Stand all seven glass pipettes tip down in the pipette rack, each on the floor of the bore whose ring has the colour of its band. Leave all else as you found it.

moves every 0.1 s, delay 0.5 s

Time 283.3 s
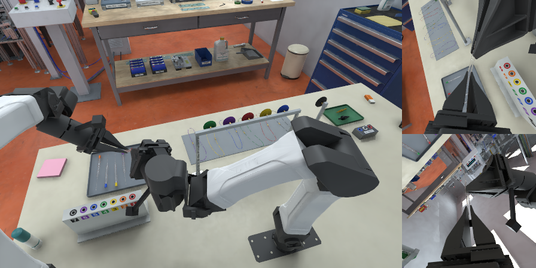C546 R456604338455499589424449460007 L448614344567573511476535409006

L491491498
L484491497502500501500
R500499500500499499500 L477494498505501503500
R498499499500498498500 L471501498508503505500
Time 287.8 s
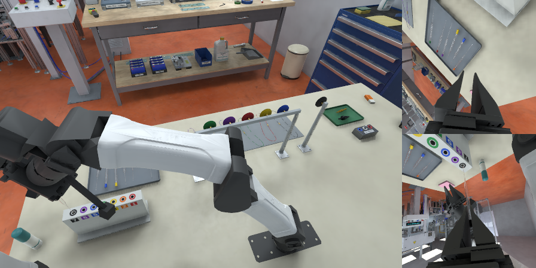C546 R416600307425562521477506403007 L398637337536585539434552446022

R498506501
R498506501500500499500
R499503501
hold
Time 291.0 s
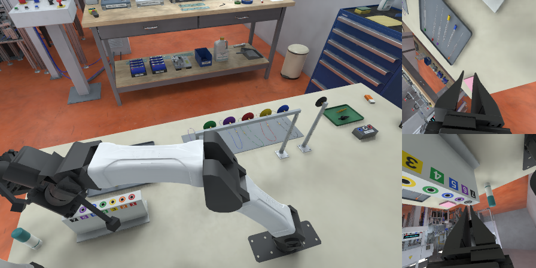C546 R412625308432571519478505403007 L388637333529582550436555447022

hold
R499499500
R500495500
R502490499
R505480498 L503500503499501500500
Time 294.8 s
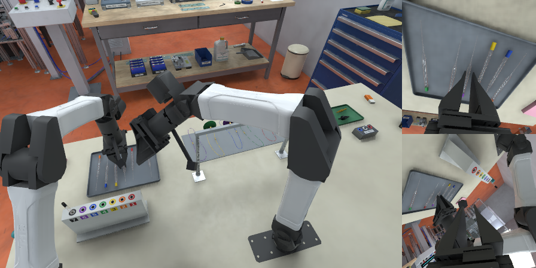C546 R455615336419558486484456412022 L430659361502600497406501467014

hold
hold
hold
hold
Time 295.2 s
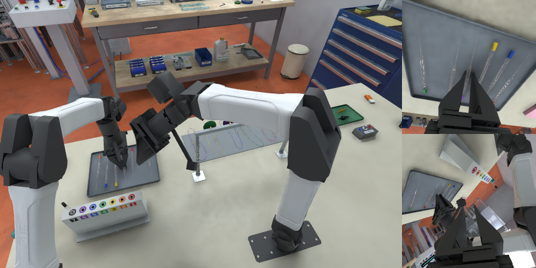C546 R455615336419558486484456412022 L430660361502600497406501467010

hold
hold
hold
hold
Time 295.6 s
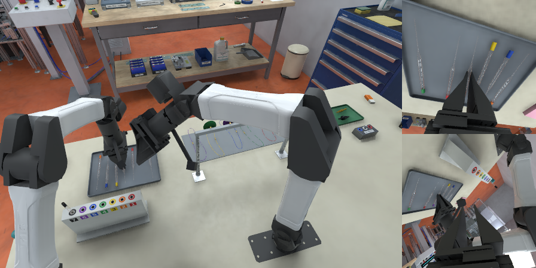C546 R455615336419558486484456412022 L430660361502600497406501467006

L500497500
L500492500500501500500
L501483499502502501500
L502475498504503501500
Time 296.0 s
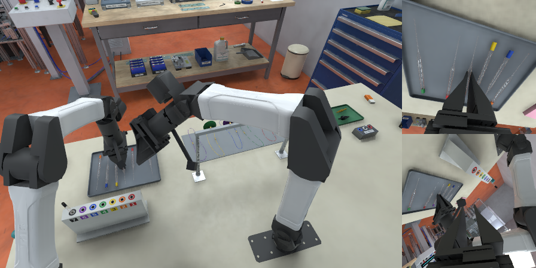C546 R455615336419558486484456412022 L430660361502600497406501467006

L502469496506505501500
L503467493509508501500
L504468490511511502500
L505470487513513502500
L504472486514514502500
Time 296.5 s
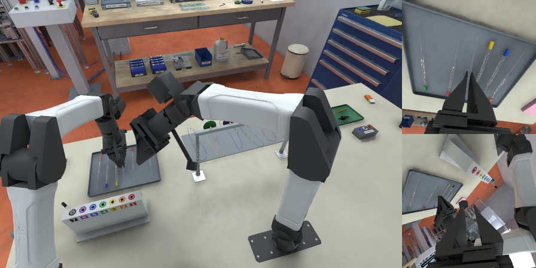C546 R455615336419558486484456412022 L430656361502600498405501468006

L503472485515514503500
L503473484515513503500
L502475482515513503500
L501478481515513504500
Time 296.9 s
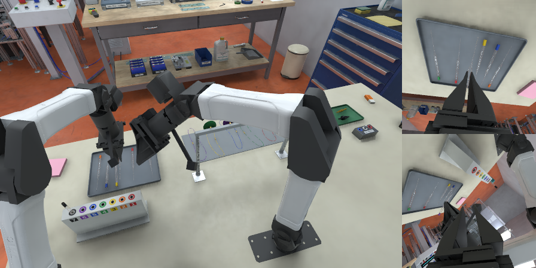C546 R455615336419558486484456412022 L431643357500599512402503481006

L500481481516513504500
L500483481516512504500
R500499500500499500506 L500484481515512504500
R497497503499499501500 L499486482514511504500
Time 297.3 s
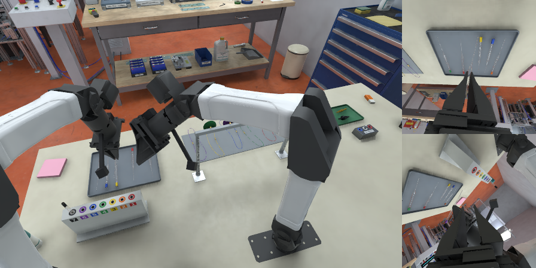C546 R455615336419558486484456412022 L433633352501595531400502499006

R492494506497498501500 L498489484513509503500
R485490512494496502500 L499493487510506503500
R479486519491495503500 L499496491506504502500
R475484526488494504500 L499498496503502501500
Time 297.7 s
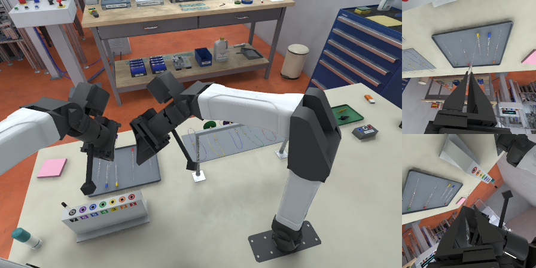C546 R455615336420558486484456412027 L433626345503587549401496515006

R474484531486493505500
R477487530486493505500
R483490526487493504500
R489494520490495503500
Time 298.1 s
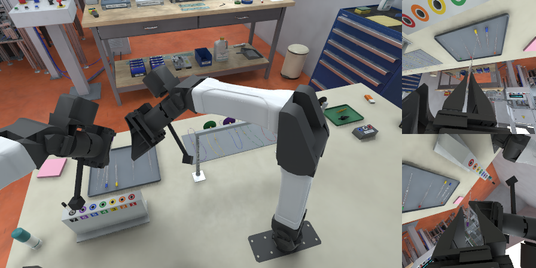C546 R450611341419554479489450414028 L433623340506580560403490523006

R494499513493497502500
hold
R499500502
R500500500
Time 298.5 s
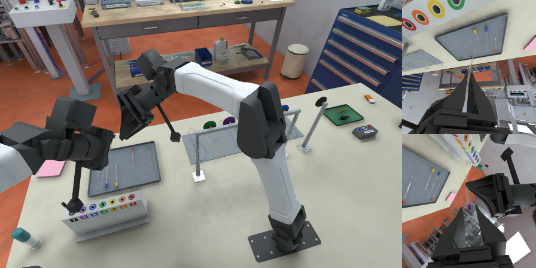C546 R442606350417545465499437422028 L432623339506579560403490524006

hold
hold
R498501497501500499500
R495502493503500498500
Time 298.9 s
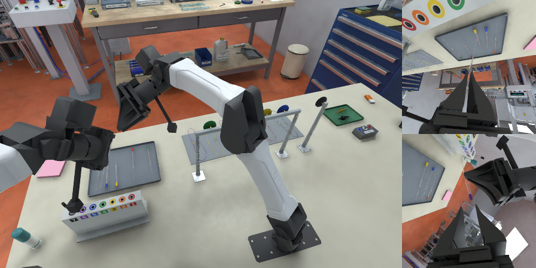C546 R439605355418539459503432427028 L432623339506580560403490524006

R491505488505501498500
R488507484505501498500
R488509483504501499500
R488511485
R489512486
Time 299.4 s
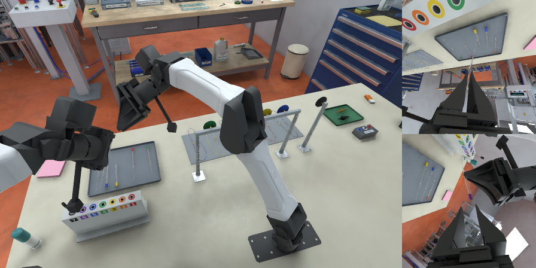C546 R439605354418540460503432426028 L432623339506580560403490524006

R489512488
R491509491
R493505494500501501480
R496502497
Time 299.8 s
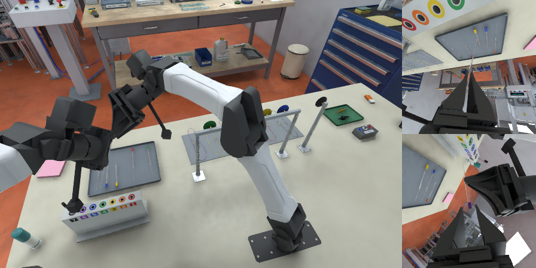C546 R435608349419544463501436423028 L432623339506580560403490524006

R498501499
R499501500501500500497
hold
hold
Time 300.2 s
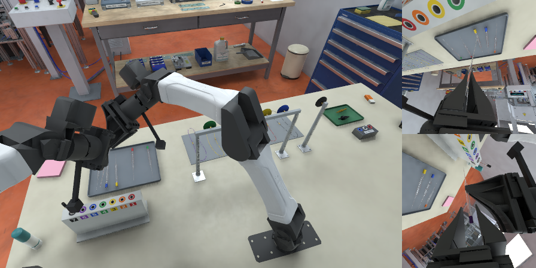C546 R431612345419544463501436423028 L432623339506580560403490524006

R500499501501500500508 L501499501501500500512
hold
hold
hold
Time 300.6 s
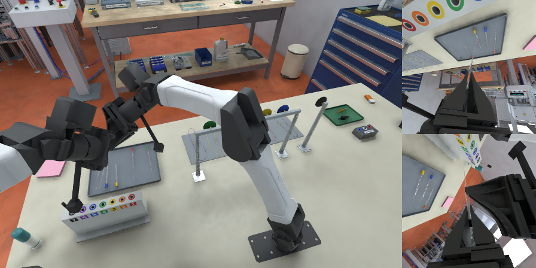C546 R430613344418544463501436423006 L432623339506580560403489523006

L500499500500500500504
L500496498
L499493495
L493490492498499499500
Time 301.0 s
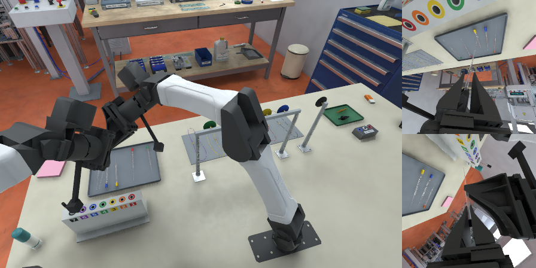C546 R430612344418544463501437423006 L432623339506579560403489523018

R499501500 L486490489495498499500
R499499498502500499500 L477494491492496497500
R499496494505501499500 L467501494489493495500
R497492488509501498500 L459507497487491492500
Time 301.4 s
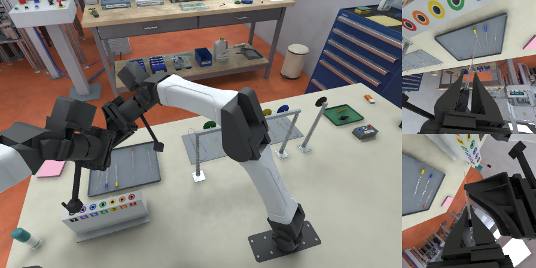C546 R430612344418544463501437423006 L432622339506579560403489524022

R496486482513501498500 L454511497486491489500
R494482477517501498500 L454512496487490487500
R493479474519501497500 L457510494489489486500
R493480472521501497500 L461508493491489485500
